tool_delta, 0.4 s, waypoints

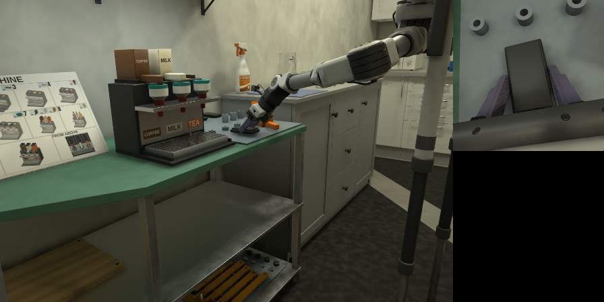R 72 273 1284, -54 75 39, 59 0 81, 57. Base. Camera 1103, -1 27 96, 100 3 0

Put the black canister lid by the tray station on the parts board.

R498499502500500500483 B500500500
